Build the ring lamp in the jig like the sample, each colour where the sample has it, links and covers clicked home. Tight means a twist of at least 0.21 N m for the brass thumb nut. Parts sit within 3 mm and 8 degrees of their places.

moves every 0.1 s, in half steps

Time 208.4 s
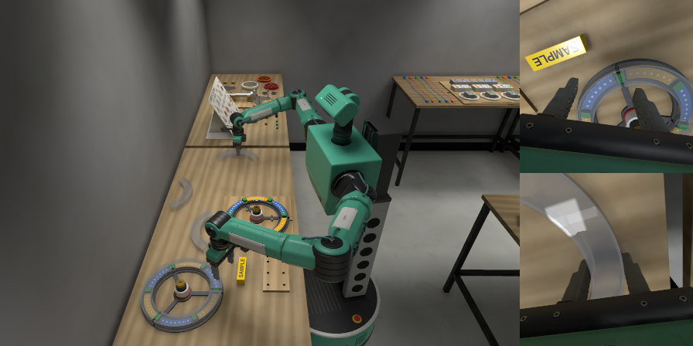C535 R471772686500600500512500599041e558701715 L468747449500600500447500415073e548679404

R502444495
R510426472
R518426445500502500500
R526450417500506500500
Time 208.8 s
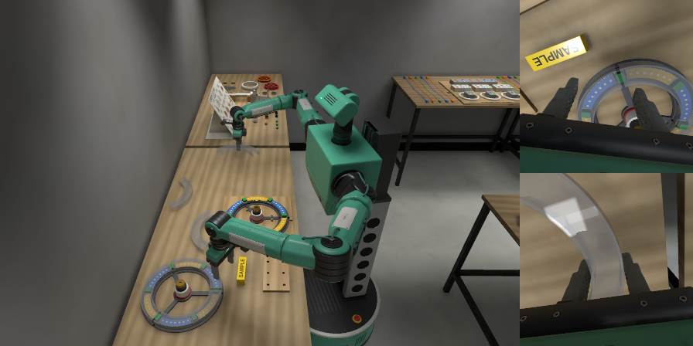C535 R472759680499600500513500599041e559701715 L468747450500600500447500415073e548679404

R531478402500508500500
R533494392500510500500
R533498392498512499500
R535498393498514499500
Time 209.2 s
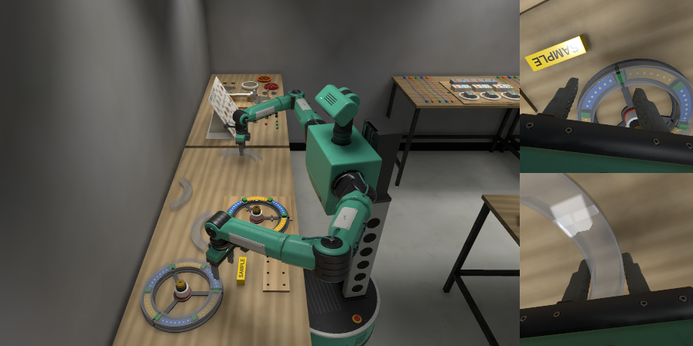C535 R478756659499600500520500598041e554701714 L468747449500600500447500415073e548679404

R535498393498514499500e444500488
R535498393500514500500e433496483 Le497496501
R535498393500512500500e425496477
R532498394500512500500e416496471 Le497500503
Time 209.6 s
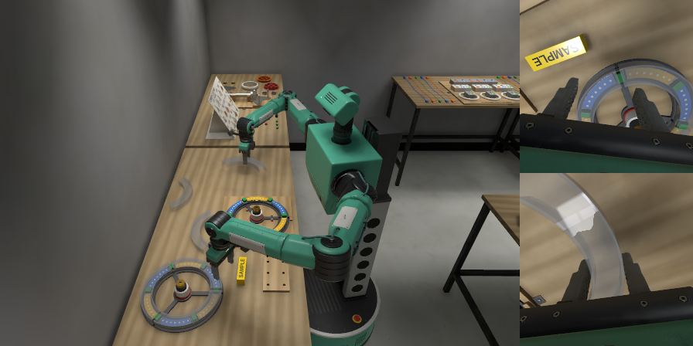C535 R484756637499600501529500596041e541701711 L468747449500600500447500415073e548678404

R532500394498514499500e409496463
R532498394498514499500e403496456
R535496393498514499500e398494445
R535498393500514500500
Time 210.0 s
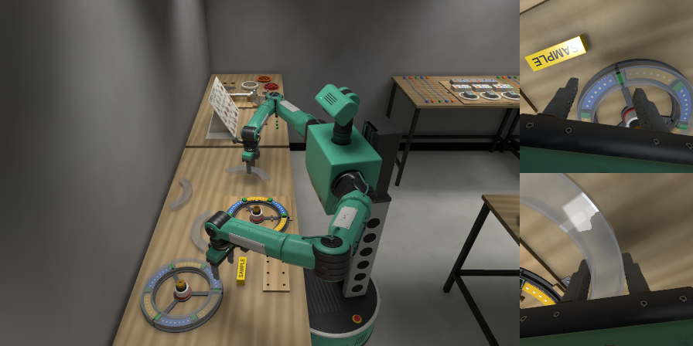C535 R491756615500600500538500592041e521700702 L468747449500600500447500415073e548678404

R534498395500514500500
R536498396498514499500
R540498397498514499500
R551498402498512499500e408496397
